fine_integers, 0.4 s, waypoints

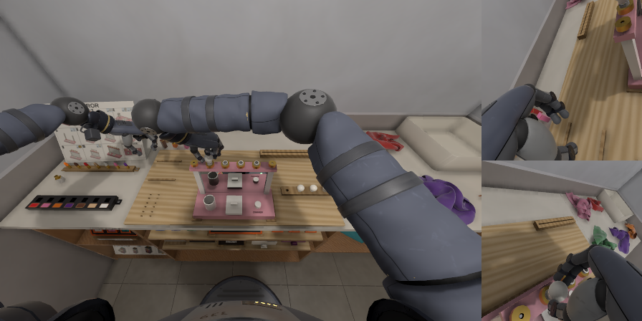R 494 109 1069, 0 0 -100, 54 -84 0, 25, tips 15 27 124, 24 67 125, 6 67 125, -10 43 56, -22 41 51. L 563 357 1034, 1 0 -100, -64 77 0, 35, tips 16 -22 124, 23 -72 125, 6 -72 125, -10 -40 66, -21 -39 59. Base. Head 0 48. Camera 129 0 1455, 67 0 -74, 0 -100 0
49382,10915,106942,-30139,-8810,-63,2517,1475,2703,12434,2367,6722,12502,616,6719,12521,-1031,4313,5560,-2187,4147,5081,56313,35685,103404,-10666,29481,-25,3526,1563,-2176,12407,2346,-7219,12537,612,-7186,12517,-961,-4032,6568,-2112,-3902,5938,0,0,0,9,8373

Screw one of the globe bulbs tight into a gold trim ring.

49335,10895,106947,-25685,-18001,86,2852,1491,2496,12434,2360,6810,12504,617,6920,12514,-1031,4213,5760,-2186,4047,5181,56374,35768,103354,-10670,29452,17,3517,1547,-2222,12407,2344,-7224,12535,608,-7121,12523,-965,-4020,6510,-2136,-3945,5902,28,1,5,11,8371
